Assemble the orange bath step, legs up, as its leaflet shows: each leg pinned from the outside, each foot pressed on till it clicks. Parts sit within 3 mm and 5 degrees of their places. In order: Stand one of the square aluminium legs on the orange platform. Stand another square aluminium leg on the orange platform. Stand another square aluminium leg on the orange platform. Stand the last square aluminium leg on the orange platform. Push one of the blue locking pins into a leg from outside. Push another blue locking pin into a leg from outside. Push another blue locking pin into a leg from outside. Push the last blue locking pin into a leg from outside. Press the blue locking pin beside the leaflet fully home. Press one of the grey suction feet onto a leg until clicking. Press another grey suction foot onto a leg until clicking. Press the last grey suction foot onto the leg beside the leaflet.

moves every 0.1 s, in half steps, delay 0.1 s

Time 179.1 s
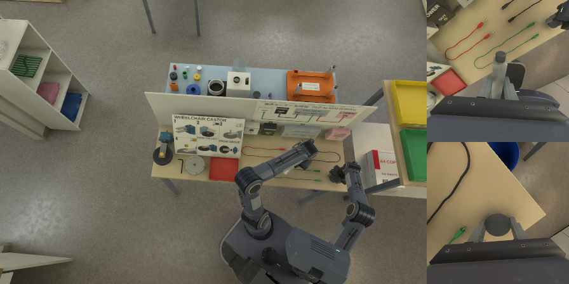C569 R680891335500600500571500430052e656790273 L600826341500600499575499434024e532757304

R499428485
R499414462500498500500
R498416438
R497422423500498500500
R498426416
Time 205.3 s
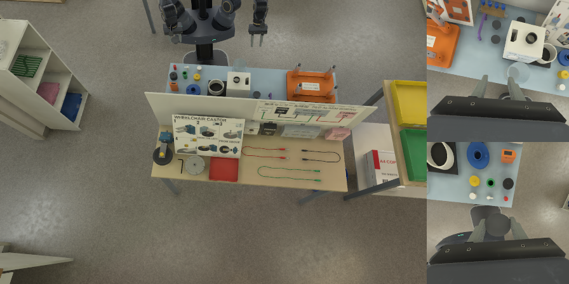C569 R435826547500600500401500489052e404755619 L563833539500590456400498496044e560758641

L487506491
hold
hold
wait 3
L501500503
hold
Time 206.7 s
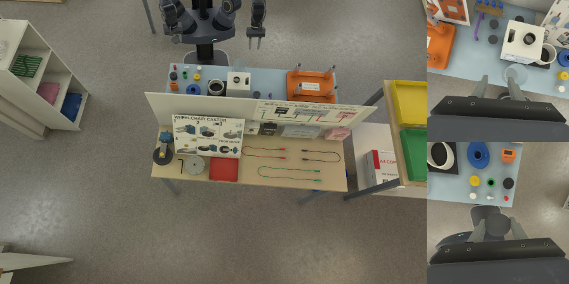C569 R436826548501600500401501490052e407755619 L562834537499590456400498497044e565759638

B505532486
B506539483
B507545480
B507551478
B509559475
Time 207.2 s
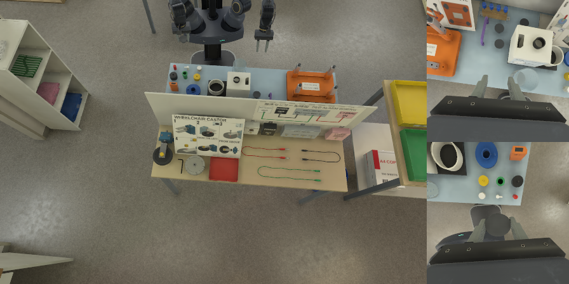C569 R453826550500600500400500497052e427755623 L579834530496590456400498504044e585759631

L505500504 B509562474
B511567471
B511569470
B511571469
B511572468
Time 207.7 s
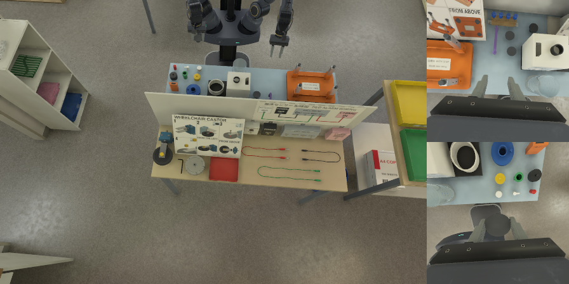C569 R479826550500600500400500508052e459755626 L601834517491590457401498515044e618759618

B512573468
B512572469
B511571469
B510568471
B510565472
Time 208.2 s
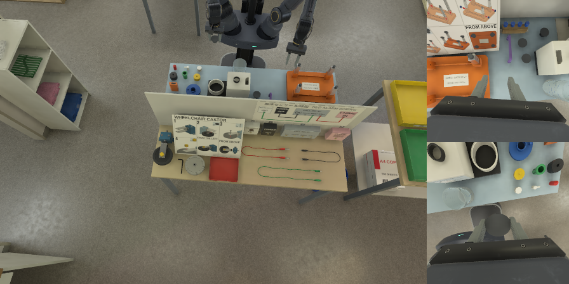C569 R505826548500600500402500519052e494755625 L623834501486590458403498526044e651759599

B510561474
B509554476
L496498504500500500500 B508550478
B506543481
B505537484
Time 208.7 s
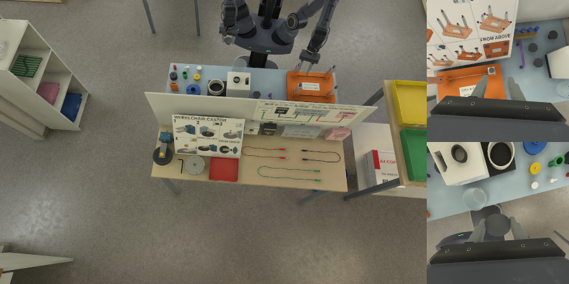C569 R522826545500600500404500526052e521755622 L637834489483590460406497533044e674759583

B504528488
B503520491
B501512495
hold
L498496502
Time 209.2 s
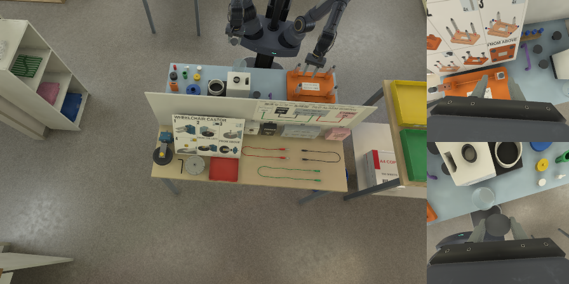C569 R529826543500600500404500529052e529755621 L642834485482590460407497536044e682759577

hold
hold
hold
hold
hold
L476508489496496500486
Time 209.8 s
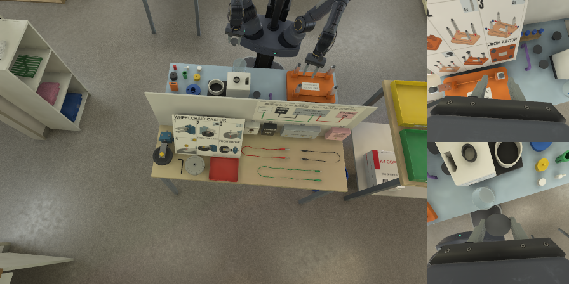C569 R529826543500600500404500529052e529755621 L641834484482590460406497535044e682759577

L449518476492494500500
L425528463490492502500
L414530457488490502500
L408532453486488503500
L404532453484488503500
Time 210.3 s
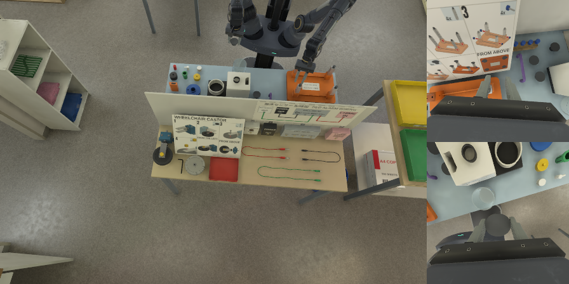C569 R529826543500600500404500529052e529755621 L620842473485585450404499527030e680764559

L406532455484488503500
L406532455484488503500
L410532455486488503500
L408534453486488503500
L410532453486488503500e420542435
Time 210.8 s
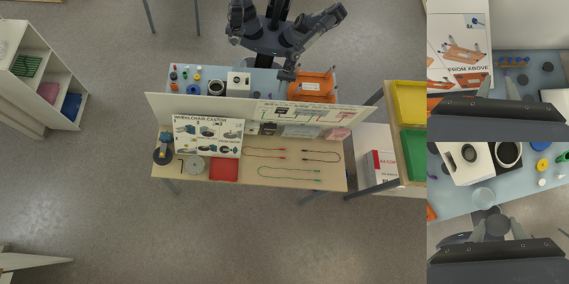C569 R529826543500600500404500529052e529755621 L596851461490578439401500517030e663771539

L410532453484488503500
L414536451486490503500
L424540449488490502500
L440548442490492502500
L462552439492496500500
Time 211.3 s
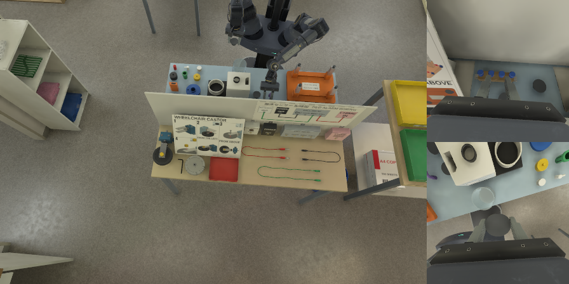C569 R528826543500600500404500529052e529755621 L576862447494572430400500509030e641785526

L484548449496498500500
L496540458
L503520476
L506506492
hold
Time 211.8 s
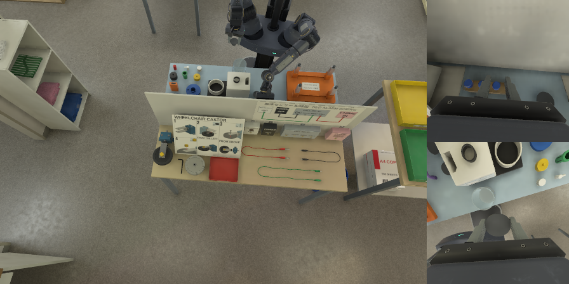C569 R529826543500600500404500529052e529755621 L575869439494571430400500508030e636793521

hold
L502512502
L502526502
L500534502
L500534502
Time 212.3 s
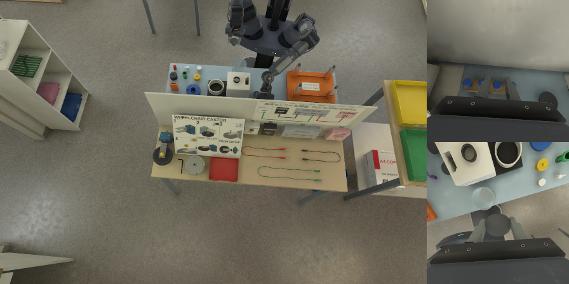C569 R529826543500600500404500529052e529755621 L575874439494571430400500508030e635795521

L502530502e496520490
L502524502e498518490
L502514502
hold
L502500502
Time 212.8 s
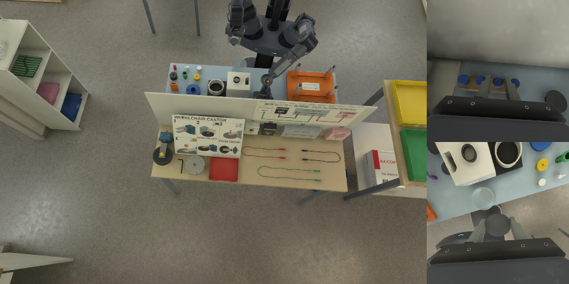C569 R529826543500600500404500529052e529755621 L575879439494571430400500508030e634798519

hold
L502498502500500500470
hold
hold
hold
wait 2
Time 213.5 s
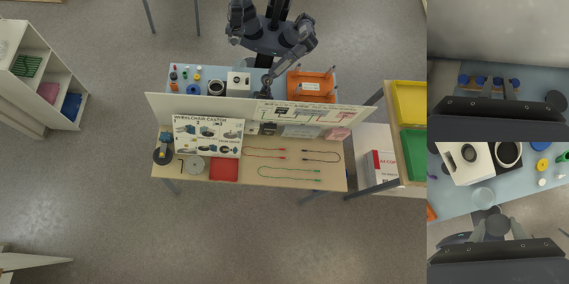C569 R529826543500600500404500529052e529755621 L575879439494571430400500508020e634798519

L500496502
L500478502
L500458500
L502440502
L502434506
L503424524
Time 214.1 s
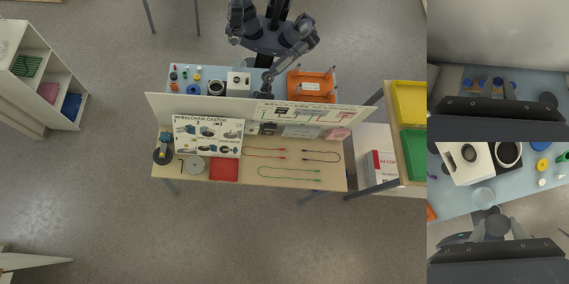C569 R529826543500600500404500529052e529755621 L575869440494571430400500508020e636793522

L506422544500502498500
L514442556504508490500
L522470555509514482500e529472517
L526498543513518476500
L527510533515522473500
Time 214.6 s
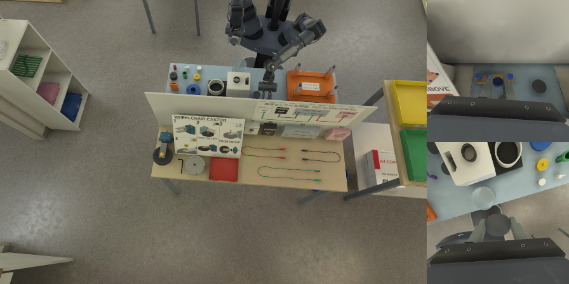C569 R529826543500600500404500529052e529755621 L579857452496575434402510517020e643783528

L527516529515522471500
L527516529515522471500
L529518529515522471500
L529516529515522473500
L527514529515522473500
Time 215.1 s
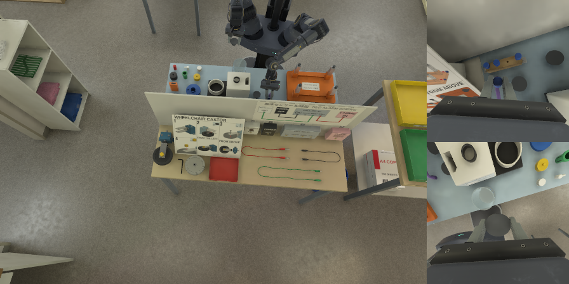C569 R529826543500600500404500529052e529755621 L586862460504584446415531542020e646782528

L527514529515522473500
L529516529515522473500
L529514529513520474500
L529514527513520474500
L529514527515522471500
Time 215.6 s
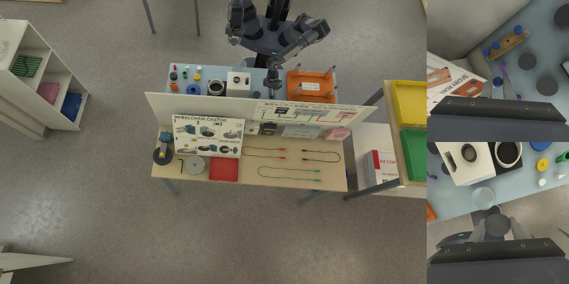C569 R529826543500600500404500529052e529755621 L593866466514588454432542560020e647782528

L529514529515522471500
L529514529515522471500
L529514529515522473500
L529514529515522473500
L529512529513522472500e498508494
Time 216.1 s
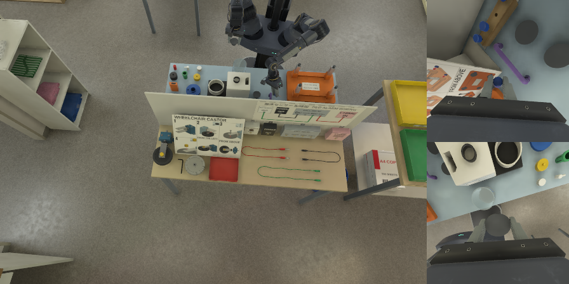C569 R529826543500600500404500529052e529755621 L600870473528588462457547577020e646783527

L529512527513522472500
L529512527515522473500
L529512527515522473500
L529512527515522473500
L529512527513522474500
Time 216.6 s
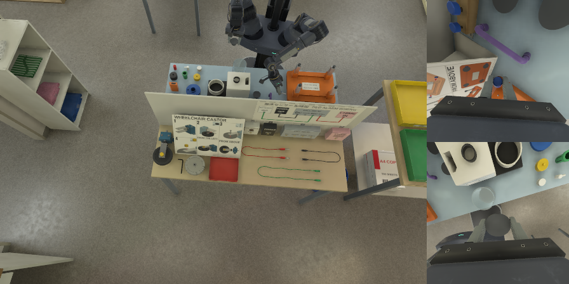C569 R529826543500600500404500529052e529755621 L607873480542584467485543589020e645784526

L529512527513522472500
L529512525513520474500
L533518517509514482500
L536522507506508492500
L526516503
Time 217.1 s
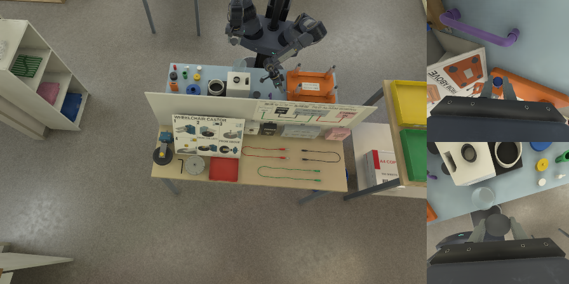C569 R529826543500600500404500529052e529755621 L616878485552579467507534594020e644785526

hold
hold
hold
hold
L508500502500500498500
L514500503498502498500
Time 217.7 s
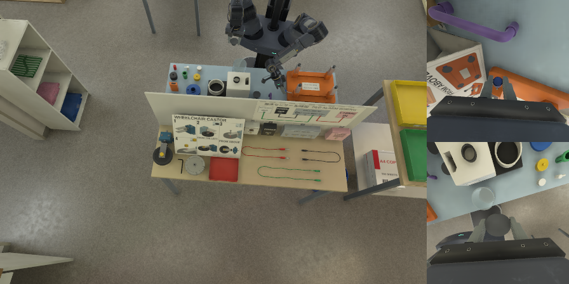C569 R529826543500600500404500529052e529755621 L617879485552579467507534594020e645785526

L516500503
L512498504
L508498502500500498500
L506498502500498496500
L506502500499494486500
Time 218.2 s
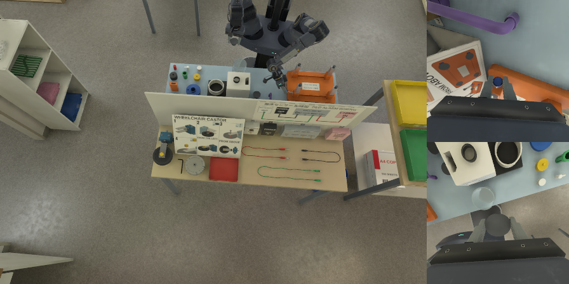C569 R529826543500600500404500529052e529755621 L619879485553578466508535593020e646784526

L506508498499492478500
L508510496497492474500
L510508496497492478500
L508504498497494486500
L504502500
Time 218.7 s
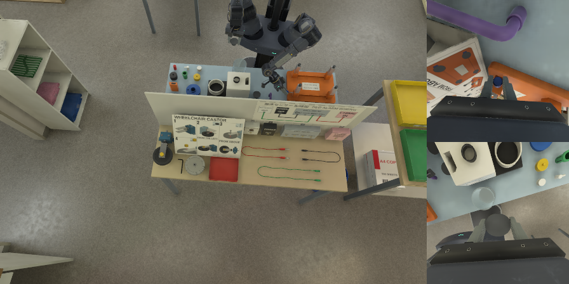C569 R528826543500600500404500529052e529755621 L621881484569566470508534594020e636791523

hold
hold
L514500501
L526498501e522496497
L532498499
L532498499
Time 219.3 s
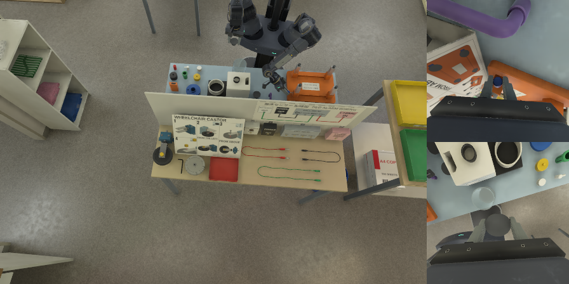C569 R529826543500600500404500529052e529755621 L625881484569566470508535593020e639790523

L530500499
L526498499
L516498501
L506498502
hold
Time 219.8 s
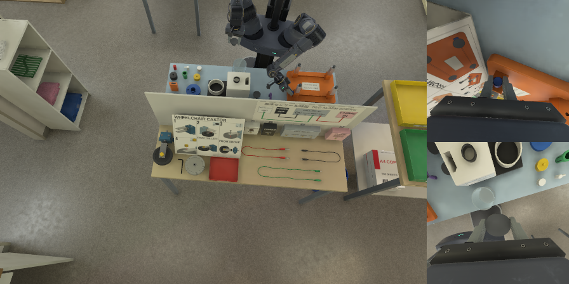C569 R528826543500600500404500529052e529755621 L630881483569566469508535593020e642788523

hold
L502500502500500500510
hold
hold
L502498500
L492486504
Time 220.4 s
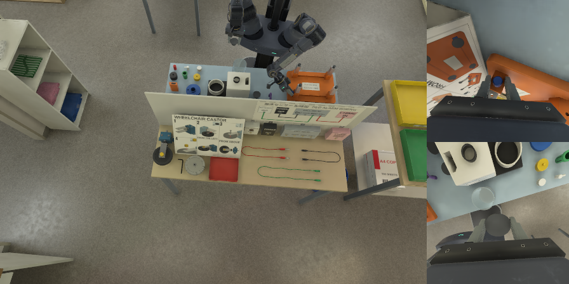C569 R529826543500600500404500529052e529755621 L630881483569566470508535593030e642788523

L474464511500500502500
L460438511498496512500
L456420506497492524500
L460412499495488534500
L460408495495488536500e543460534
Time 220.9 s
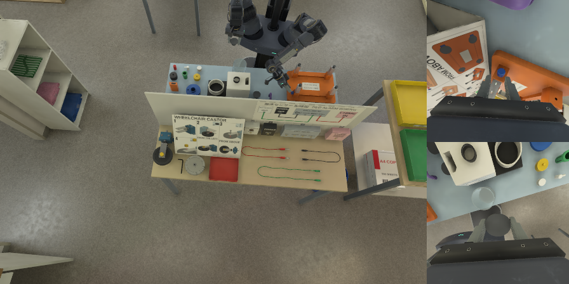C569 R529826543500600500404500529052e529755621 L621865485560575471498537593030e646779530

L458408494495488538500e541466533
L458408494495486538500e535470531
L458410494493486536500e527472529
L458416492493488536500e523478525
L456430488495488536500e517486515
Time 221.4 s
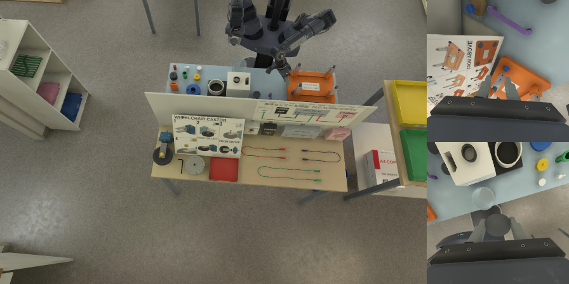C569 R529826543500600500404500529052e529755621 L610842482535590473475537589030e655771538

L453442480495488538500e512494508
L451464474495488538500e508504498
L451484468493488536500
L446502460493488536500
L444522454493488538500
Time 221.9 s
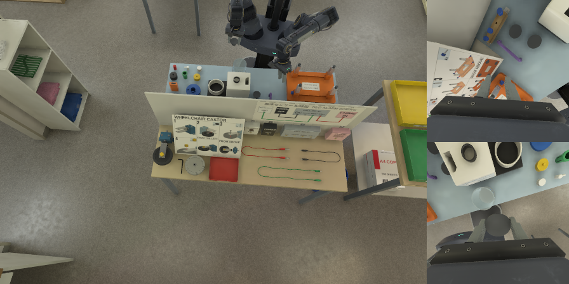C569 R529826543500600500404500529052e529755621 L596834474507595470454529584030e656772537

L444538446495488538500
L444550444495488538500
L442556440493488538500
L442556440493486538500
L442556440493488538500
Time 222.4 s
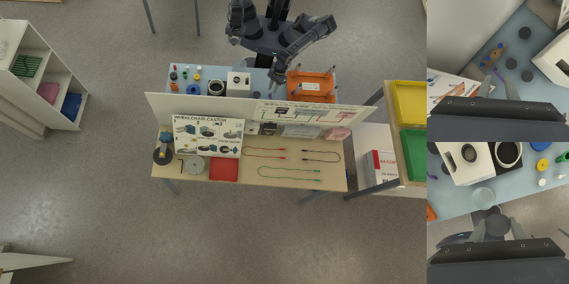C569 R529826543500600500404500529052e529755621 L583845461481592466438516577030e655782528

L442558440493488536500e490558454
L444564442495490532500
L450570448495492524500
L458574458497496514500
L465578467
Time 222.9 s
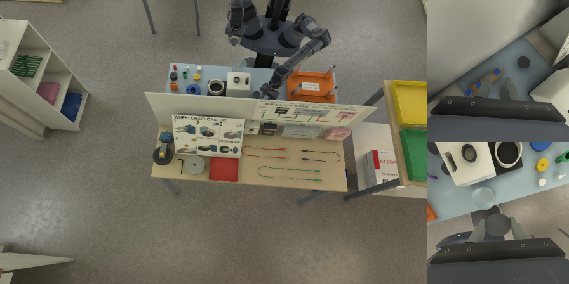C569 R529826543500600500404500529052e529755621 L569862445461583460429501570030e649797518

L475568479
L488554490
L496542496
L502536500
L502526502
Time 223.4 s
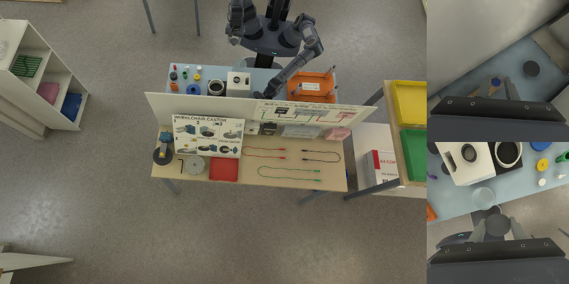C569 R529826543500600500404500529052e529755621 L564877441460582459429500570030e644806514

L502514502
hold
hold
hold
L500474502
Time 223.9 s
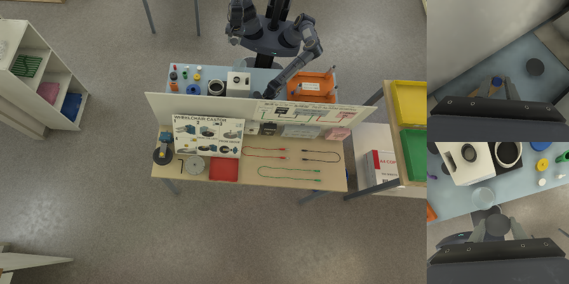C569 R529826543500600500404500529052e529755621 L564880441460582459429500570030e644807514

L500452502
L500444500
L502458498
L502474498
hold
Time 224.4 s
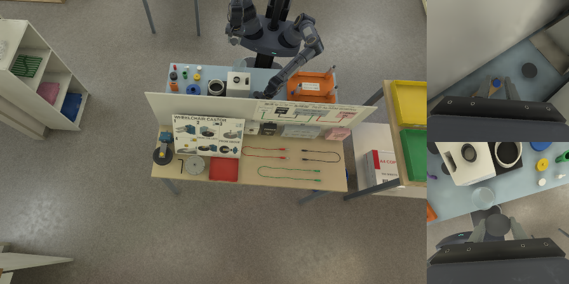C569 R529826543500600500404500529052e529755621 L564870440460582459429500570030e645803515

hold
hold
L500514502
L500528502e500520492
L502536500
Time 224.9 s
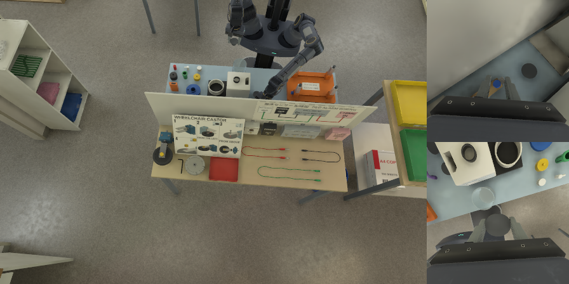C569 R529826543500600500404500529052e529755621 L564874440460582459429500570030e644804515

L502532500
L502530502
L500524502
L500512502
hold
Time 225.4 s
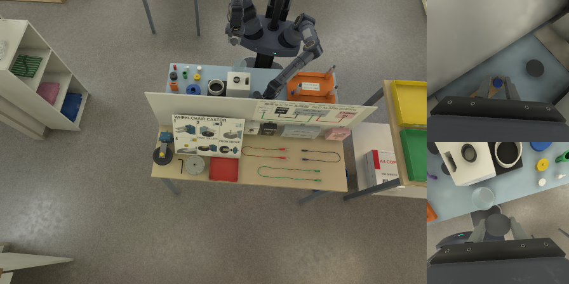C569 R529826543500600500404500529052e529755621 L564880440460582459429500570030e644807513

hold
L502498502
L502498502500500500470
hold
hold
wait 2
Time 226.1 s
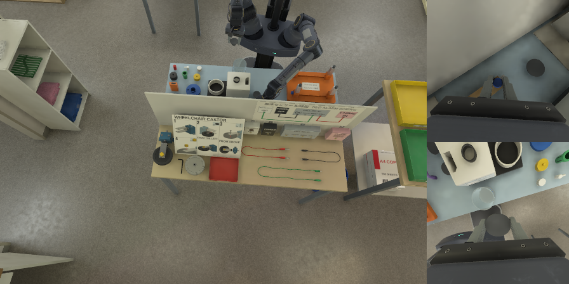C569 R529826543500600500404500529052e529755621 L564880440460582459429500570020e644807513

hold
L500496502
L500478502
L500456502
L500440502
L504430504
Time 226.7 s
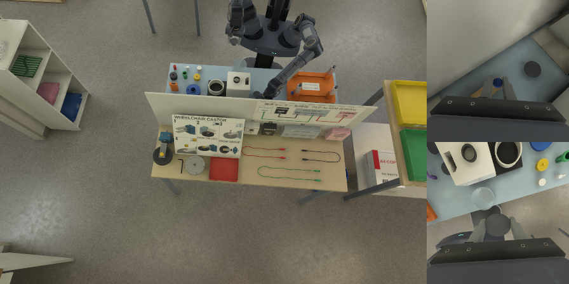C569 R529826543500600500404500529052e529755621 L564872440460582459429500570020e645804515

L517418515
L529416533500502498500
L542440552504506488500e537450525
L547474568509512478500
L545504574513516470500
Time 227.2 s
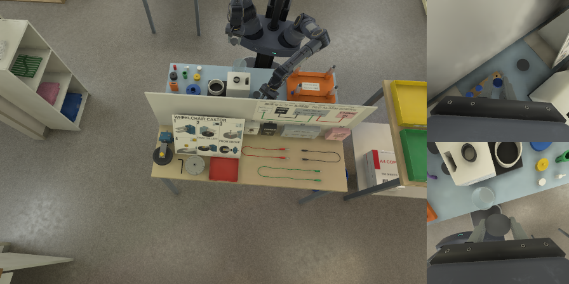C569 R529826543500600500404500529052e529755621 L572856450465586463432504574020e652791521

L541518575513518468500
L541522573513518466500
L543522572513518466500
L543522572513518468500
L543522572513518468500
